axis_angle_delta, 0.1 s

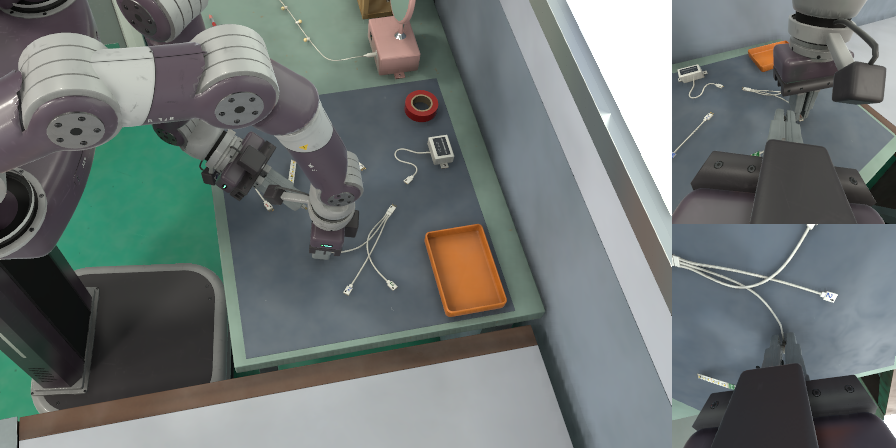R 458 -86 26, -10 4 -99, -11 -99 -3, 10. L 418 -28 87, 79 -41 -45, -50 -86 -10, 3. Base. Camera 440 -646 1086, 4 49 -87, 100 -5 1

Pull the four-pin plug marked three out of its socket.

right position: 0.0 0.0 -0.7; rotation: -0.21 -0.59 0.78 6.4; gripper: 0.0
left position: 0.3 0.4 0.4; rotation: -0.76 0.42 0.49 14.3; gripper: 0.0
base: 0.0 0.0 0.0
